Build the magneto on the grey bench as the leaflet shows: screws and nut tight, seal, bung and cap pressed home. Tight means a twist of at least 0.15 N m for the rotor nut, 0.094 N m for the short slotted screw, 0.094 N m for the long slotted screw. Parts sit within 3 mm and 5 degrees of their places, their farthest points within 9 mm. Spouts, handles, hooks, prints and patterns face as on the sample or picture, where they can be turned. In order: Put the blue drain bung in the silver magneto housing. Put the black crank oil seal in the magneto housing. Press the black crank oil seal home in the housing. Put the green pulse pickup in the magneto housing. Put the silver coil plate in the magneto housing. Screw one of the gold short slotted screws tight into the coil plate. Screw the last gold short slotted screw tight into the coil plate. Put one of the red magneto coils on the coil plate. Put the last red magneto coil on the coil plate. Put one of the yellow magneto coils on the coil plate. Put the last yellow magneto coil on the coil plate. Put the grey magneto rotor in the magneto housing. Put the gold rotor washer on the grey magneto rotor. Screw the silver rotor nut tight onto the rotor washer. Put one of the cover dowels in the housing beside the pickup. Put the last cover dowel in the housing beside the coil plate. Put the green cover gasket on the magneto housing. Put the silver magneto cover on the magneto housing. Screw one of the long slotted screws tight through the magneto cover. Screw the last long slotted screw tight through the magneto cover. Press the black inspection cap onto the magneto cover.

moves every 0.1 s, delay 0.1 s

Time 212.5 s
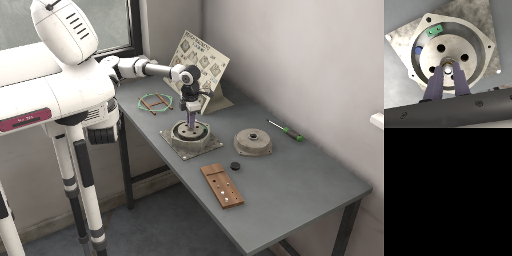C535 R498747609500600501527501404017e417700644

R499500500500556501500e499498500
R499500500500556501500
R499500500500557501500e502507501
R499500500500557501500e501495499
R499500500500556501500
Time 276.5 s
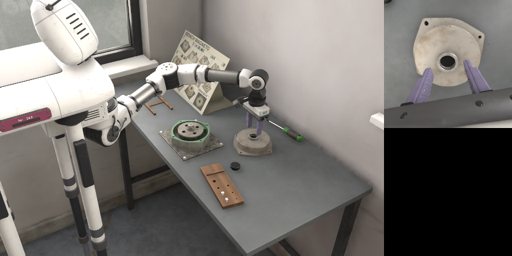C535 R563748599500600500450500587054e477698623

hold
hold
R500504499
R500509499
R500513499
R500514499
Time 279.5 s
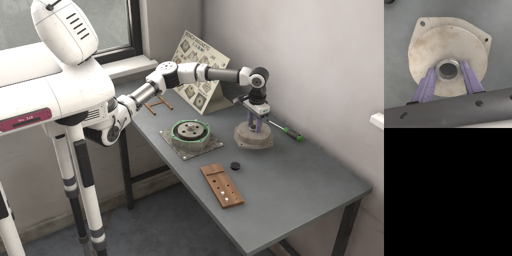C535 R563742599500600500450500587042e477697623

R472461504501504500500
R460475506500506500500
R452487507499507500500
R448496508499507500500
R447498508500507500500
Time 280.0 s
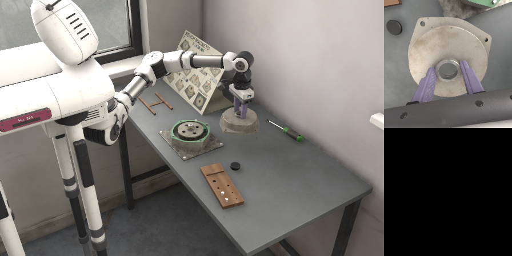C535 R545729601501600501458500591042e464689629

R446500507500507501500
R447500507500507501500
R447499507499507501500
R447499508499507501500
R449501508500506500500e450503508
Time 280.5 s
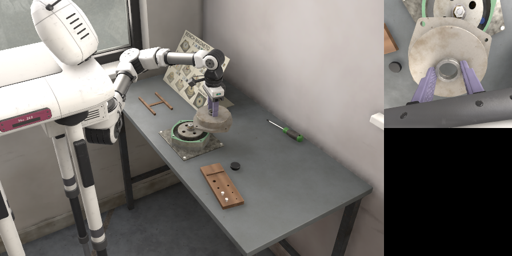C535 R518729605500600501470500595042e440690639

R453504507500506500500e449492502
R462510505500505500500e456494500
R472517504499504501500e468503501
R485523502
R494522501
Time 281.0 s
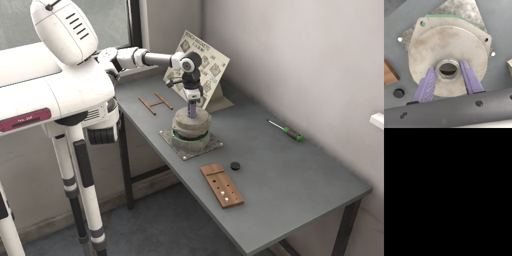C535 R499735609500600500479500598042e418690642

R499514500
hold
R500499499
hold
hold
R500499500501500499500
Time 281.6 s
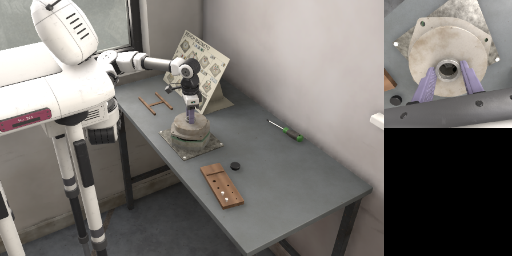C535 R498740608500600500479500598042e416694643

R500501501
R499503500
R499505500
R500506500
R500505500
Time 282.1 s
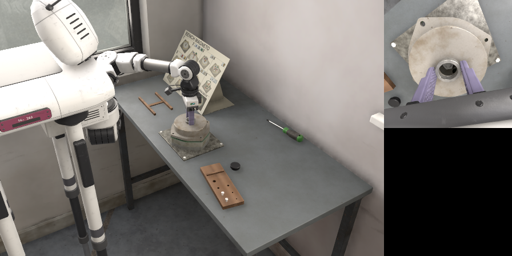C535 R498742609501600501479499598042e416694643

R500503500
hold
R500500500
hold
R500502500500499500510
R500502500500499500506
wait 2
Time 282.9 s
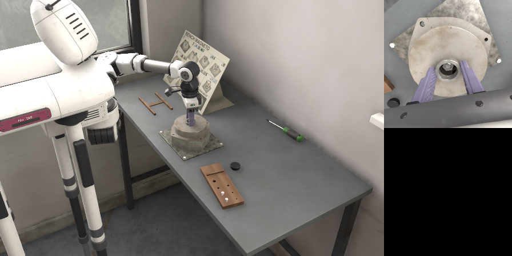C535 R498743609501600501479499598042e416695643

R500501500
hold
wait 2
R500493500
R501486498
R505479486500495500500
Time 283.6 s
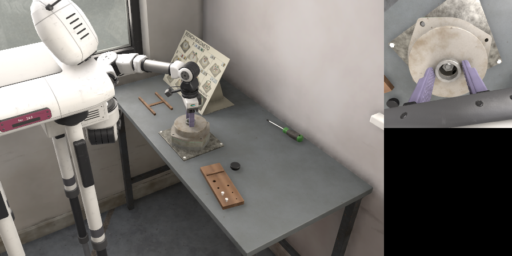C535 R498743609501600501478499598048e415695643

R509478472500489500500
R514485458500484500500
R517493450500480500470
R518499446500478500500
R518500445499478500500e548489489
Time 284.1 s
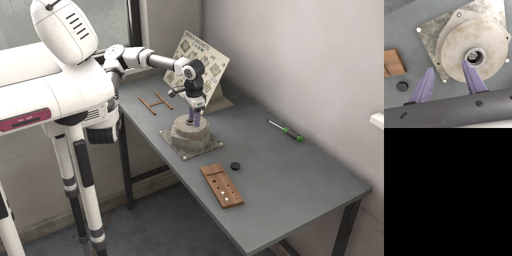C535 R503735593501600501458499591048e427685640

R518500444499478500500e552495487
R519500444499478500500e556503486
R519500445500478500500e555500481
R519500445500478500500e556504477
R519500445500478500500e552499472
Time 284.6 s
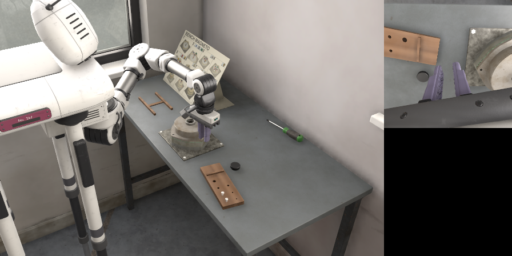C535 R512734565500600501427499568018e454682632

R519500444499478499500e550502469
R518500445499478499500e547502466
R518501446499479500500e543498462
R517504450500480500500e539503464
R515508456500482499500e535511467
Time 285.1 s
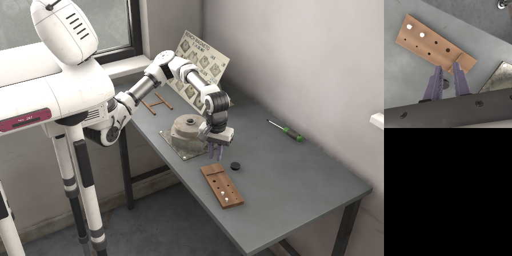C535 R522735536500600501407499536018e480682614

R511516466500486499500e527514475
R509523476500490500500e518511483
R505529486499494500500
R503532493
R501528498
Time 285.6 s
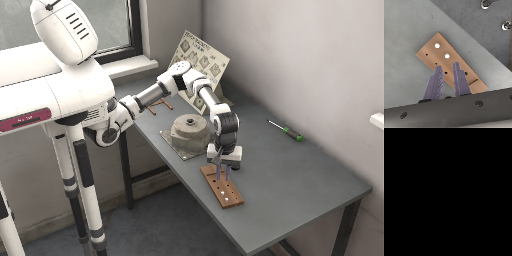C535 R527744520499600501401499513018e492687602

R500521499
R500511500
hold
hold
hold
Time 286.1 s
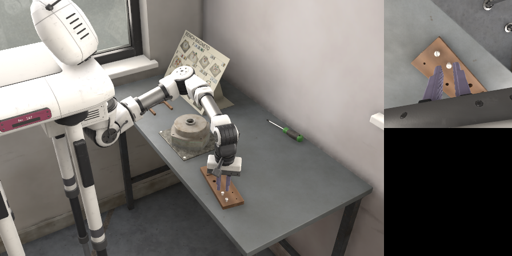C535 R527753519500600500401500513018e494691602

R500500500
R500501500
R500507500
R500514500
R499516500
R499514500
R500508500
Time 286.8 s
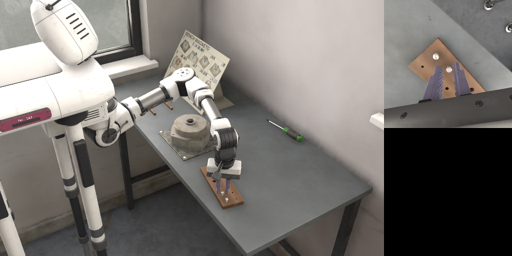C535 R527757519500600500401500513018e494693602

hold
hold
R500500500501499500482
hold
R500500500500500500500
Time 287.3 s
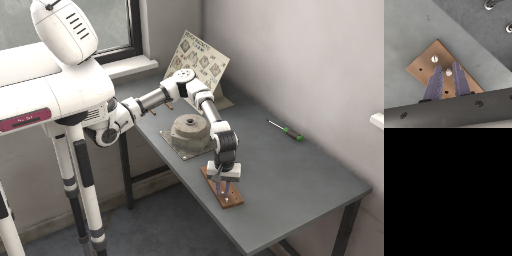C535 R527759519500600501401500513018e495694602

hold
hold
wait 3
R500496500
R500492500
R500485500
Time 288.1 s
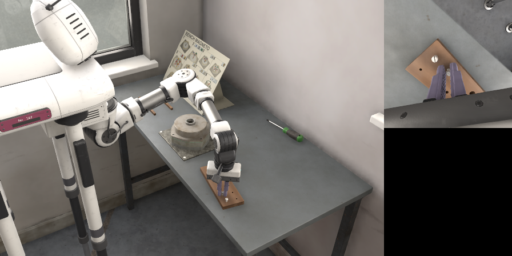C535 R527759519500600501401500513009e494694602

R500479500
R501466500
R500455502500499500500
R497450511500497500500
R493453523500494500500
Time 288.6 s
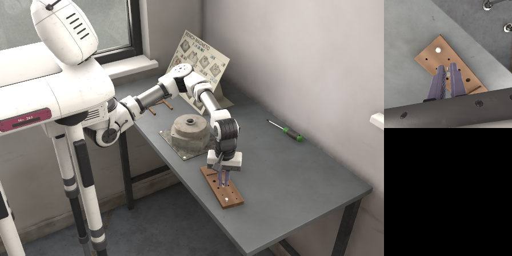C535 R527745520500600501401500512009e492687602

R490468539500489500500
R487484551500486500500
R485495557500484501500
R485499558501484501500
R485500558501484501500
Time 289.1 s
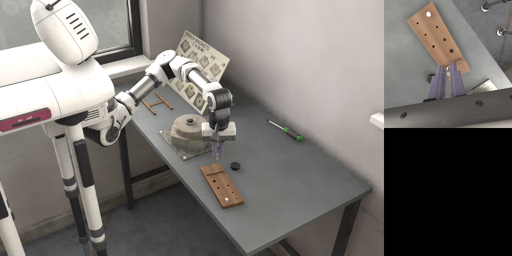C535 R522731540500600500400500493009e477681617

R485500558500485500500
R484500558500484500500
R485501557500484500500
R486501556501485500500
R486503553501486500500
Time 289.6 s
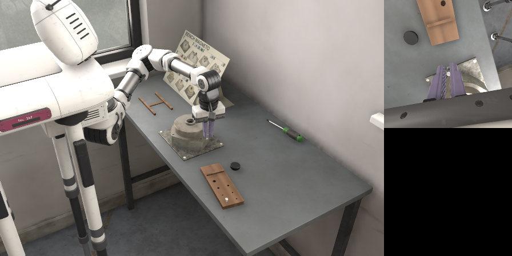C535 R514731570500600500406500465009e452683633

R488511544500488500500
R491520532500491500500
R496526518
R499527506
R500523500
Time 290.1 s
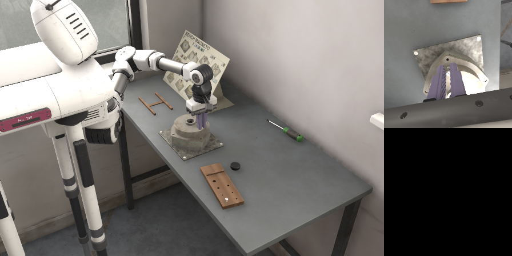C535 R509738590500600501414500449009e436689640

R500518499
R500510500
hold
hold
hold
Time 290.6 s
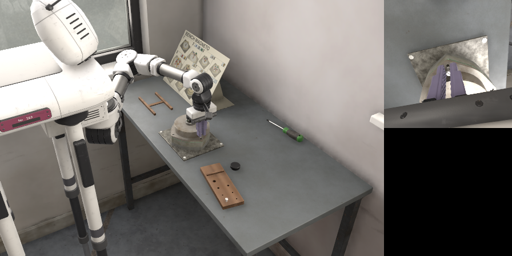C535 R509745590500600501414501449009e436692641

hold
R501501500500499500500
R502502499
R502505499
R501507500
R500509500
R499509500
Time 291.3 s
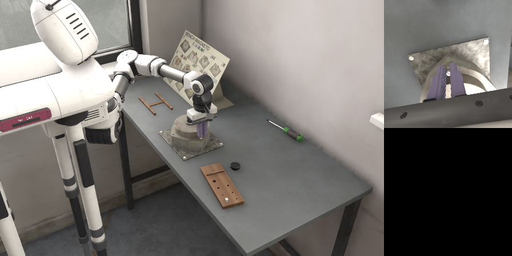C535 R510747589500600501415501448009e437693641

R499508500
R500506500
R500504500
hold
hold
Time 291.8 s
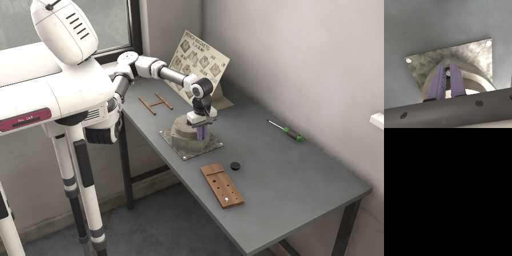C535 R510750590501600501415501448009e437694641

R500501500500502501500
R500501500500507501500
R499501500500524501500
R498501499500542500500
R498501499500552500500
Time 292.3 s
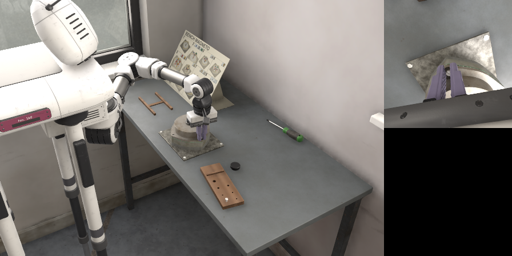C535 R509751589500600501405500468009e437695641

R498501500500551500500
R499500500500535500500
R500500500500515500510
R502501500500495500504
R502501500500480500500
